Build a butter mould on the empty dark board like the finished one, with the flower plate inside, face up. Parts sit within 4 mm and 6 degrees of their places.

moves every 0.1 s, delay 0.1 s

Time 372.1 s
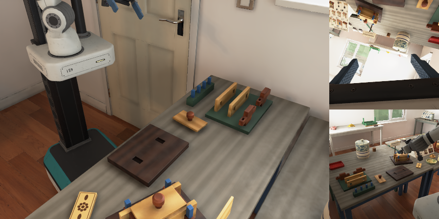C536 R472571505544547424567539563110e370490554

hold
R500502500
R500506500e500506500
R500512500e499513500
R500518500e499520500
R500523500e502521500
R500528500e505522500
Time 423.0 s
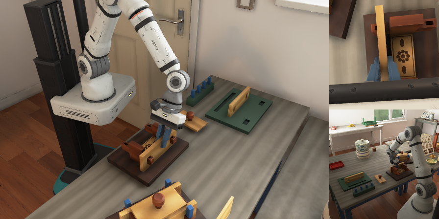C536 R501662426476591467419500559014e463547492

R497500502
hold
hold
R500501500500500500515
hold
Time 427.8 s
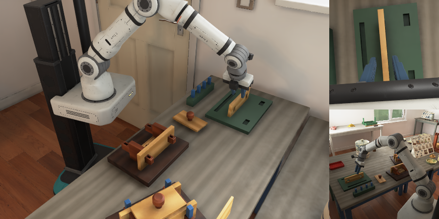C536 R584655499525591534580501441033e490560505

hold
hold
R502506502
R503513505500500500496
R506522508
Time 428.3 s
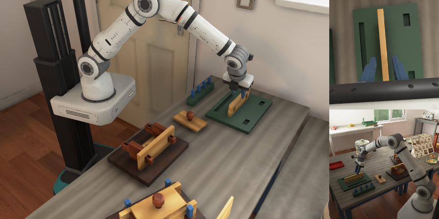C536 R584656499525591534580501440033e490561505

R506525509
R506520508
R503512506
R502504502
hold
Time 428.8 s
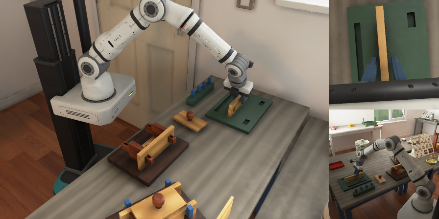C536 R587665503525591534580501441029e495565506

R500500500
R499500500500500500471
hold
hold
hold
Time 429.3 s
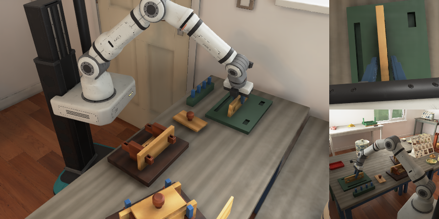C536 R587666503525591534580501441023e495565506

hold
hold
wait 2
R500493500
R500484500500502500500
R498470498500511500500
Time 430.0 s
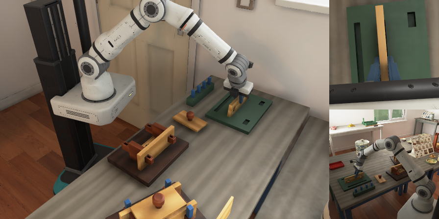C536 R587665503524591534580501441014e495565506

R493460495500522500500
R484456490500529500500
R475459485499532500500
R467467481499533500500
R461475479500534500500
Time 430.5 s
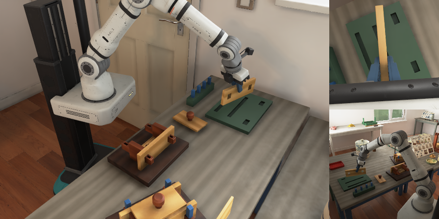C536 R581647499535591523554501416014e481552510

R457481477500534500500
R456485476500533500500
R454489476500533500500
R453492476500533500500
R452494476500534501500
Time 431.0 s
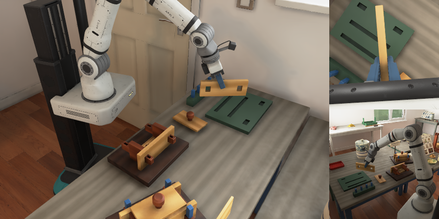C536 R561638487543590500499501400014e459539515

R452495476500534501500
R452497476500534501500
R451497476499533500500
R450498477499534500500
R449498478500534501500
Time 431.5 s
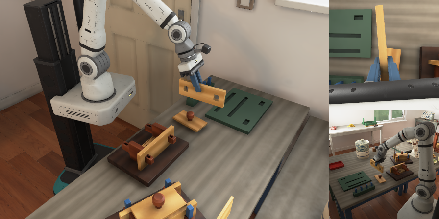C536 R537636475536591477444501417014e442534520

R449498479500534501500
R448498479500534501500
R448499480500534501500
R448501480500534501500
R448504480499534501500
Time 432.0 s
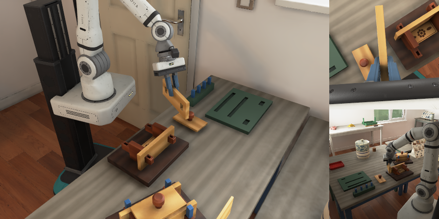C536 R511635465517591462408501461014e431533524

R449507480499534501500
R450511479500534501500
R452516479500534501500
R456522479500534501500
R462527479500533501500
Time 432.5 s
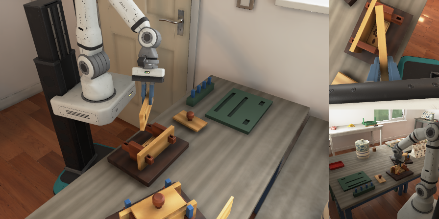C536 R487640454493591459402501519014e429533524

R472532481500529501500
R482534483500523501500
R492531488500513500500
R499525492500505500500
R502516496
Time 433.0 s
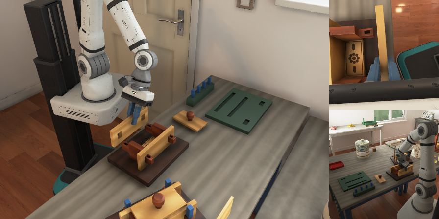C536 R474655446476591466419500559014e441535511

R502510498
R501505499
R500502499
hold
hold
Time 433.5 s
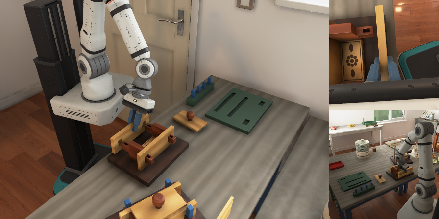C536 R475660444476591466419500559014e445537507

hold
R502502500
R504504498500501500500
R506504497
R507502496
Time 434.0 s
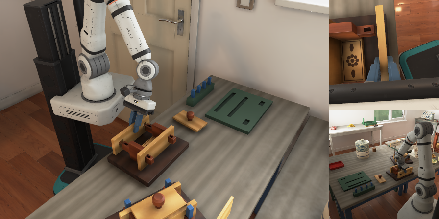C536 R476661444475591466420500560014e446537506

R508500495
R509500493
R511500491
R513500489
R512500490
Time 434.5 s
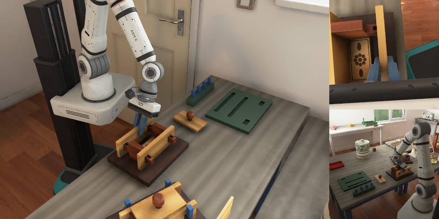C536 R480662441475591467420500560014e449539504

R511500492
R508500494
R505500496
R502500498
R501500499
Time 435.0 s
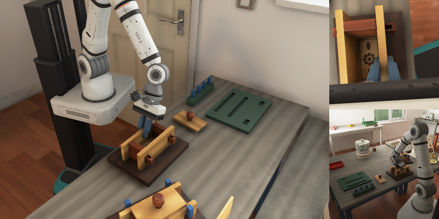C536 R485662437475591467420500560014e452540501

hold
hold
R500500500500500500515
hold
hold
hold
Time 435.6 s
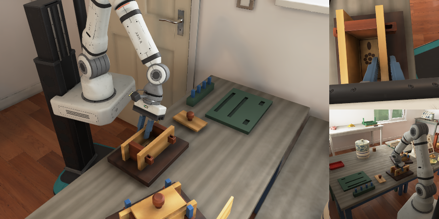C536 R485662437475591467420500560028e452540501

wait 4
R502494502
R504487505
R507475509499498500500
R510466514500496500503
R515462521500488500500
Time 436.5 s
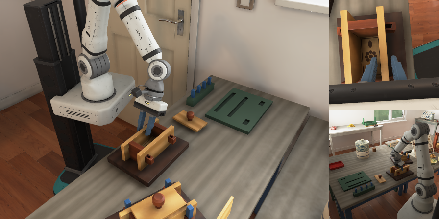C536 R486657439476591466419500559029e450539504

R520465528500481500500
R524472536500476500500
R527478541500474500500
R529485544500473500500
R530490546500473500500
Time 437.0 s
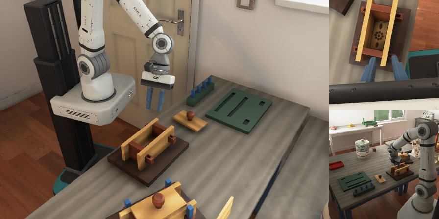C536 R496641454488591460405501531032e439534519

R531495548501474500500
R531499549501474500500
R530503549501474500500
R529505549500473500500
R529507550501473500500
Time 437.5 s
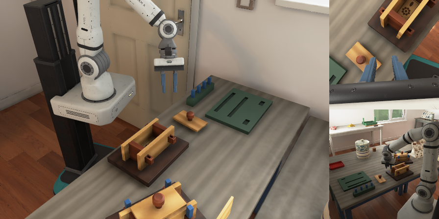C536 R511638478506591458401500486032e433533525

R530508550501473500500
R530510550501474500500
R530512549500474500500
R528517546500475500500
R526521540501476500500
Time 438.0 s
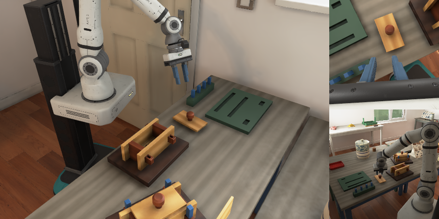C536 R525642503524590465417500444032e436533527

R521524529501480500500
R515523517501484500500
R508518508501490500500
R504511503501494500500
R502505500
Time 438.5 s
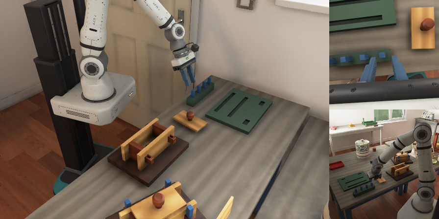C536 R534653516533591474439500421032e447535529

hold
hold
hold
R502505499
R504511498500500500494
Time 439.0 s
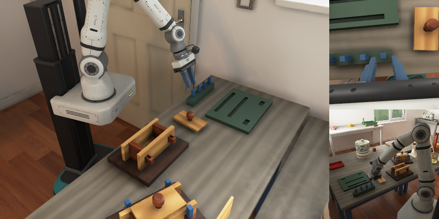C536 R535654516534591475441500420032e448535528

R507517497
R508519496
R506516496
R504510497
hold
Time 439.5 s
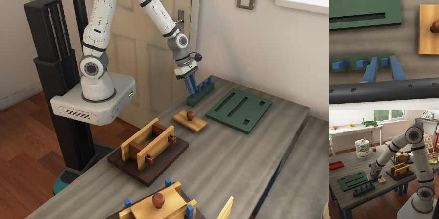C536 R538662514534591475441500420026e456538528

hold
hold
R499500500500500500474
hold
R500500500
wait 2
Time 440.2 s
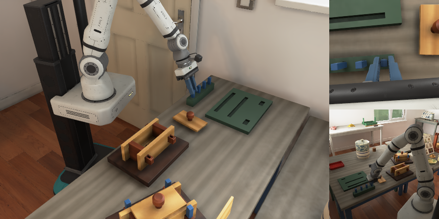C536 R538662514534591475441500420014e457538528

hold
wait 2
R500493500
R500485500
R500472500
R499463498
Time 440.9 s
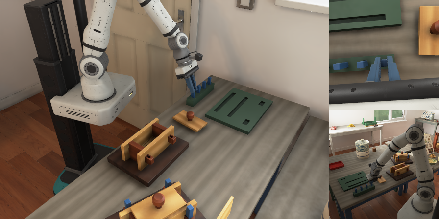C536 R538660514534591475441500420013e455537528

R497456493
R493455486
R489460475
R484466465
R481473457
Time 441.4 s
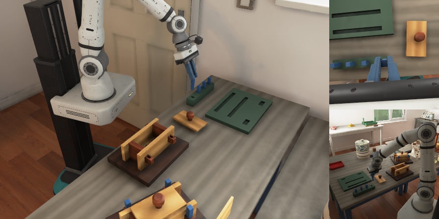C536 R535640509534591475441500419013e439534527

R479477453
R478483451
R477486449
R477490448499500500500
R477492448
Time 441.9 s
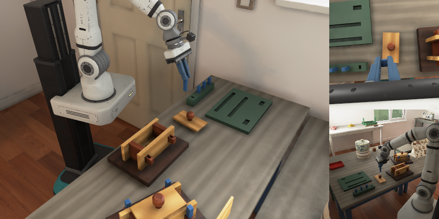C536 R525629486534591476441501419013e427533527

R477495448
R477497448
R477499447499501500500
R477501447
R476501447
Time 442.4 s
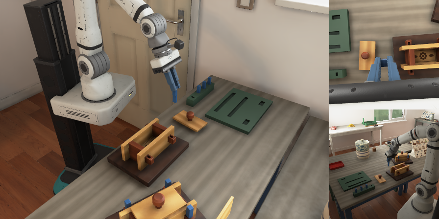C536 R514626460535591475441501419013e427533526

R476503447
R477503447
R477505448
R477507449
R477509449
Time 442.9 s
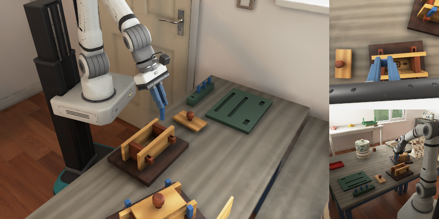C536 R503627433535590475441501420013e433534516

R480513454
R483516461
R488517473
R492516483
R496513492
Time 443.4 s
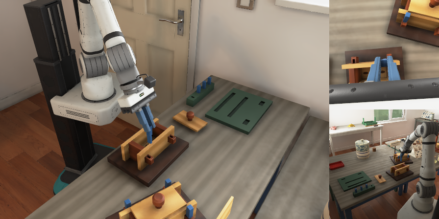C536 R494634412535590475441500420013e437537501

R499509497
R500505499
R500502500
R500500500500500499500
hold
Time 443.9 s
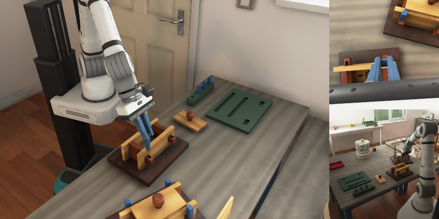C536 R493638410534590474440500420013e438538498

hold
R500500500
hold
R500503500
R500508500
R500513499501500501500
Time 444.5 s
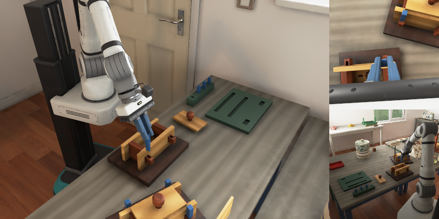C536 R493639410535590474440500420013e438538498

R500515499
R501515500
R500513501
R500512500
R500514500
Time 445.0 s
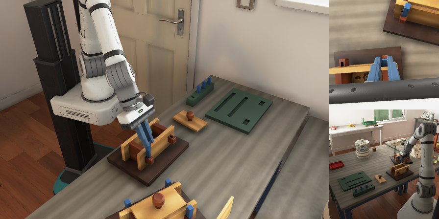C536 R493646410534590475440501420013e440540494

R500516500
R500516500
R500512500
R500510500
R500506500
